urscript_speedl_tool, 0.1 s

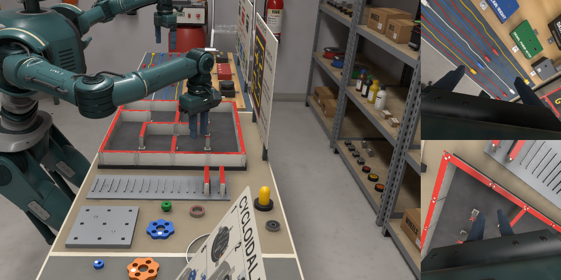R -21 508 1066, 0 100 0, -70 0 -72, 29. L -177 410 1724, 0 100 0, 59 0 -81, 110. Base. Camera 1448, 1 45 90, 100 -3 0

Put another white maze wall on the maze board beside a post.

speedl(in_tool([0.112, 0.068, 0.000, 0.01, -0.01, 0.69]), a=5) # right
rq_move(188) # right
speedl(in_tool([0.000, 0.000, 0.000, 0.00, 0.00, 0.00]), a=5) # left
rq_move(0) # left
set_base([0.000, 0.000, 0.00])
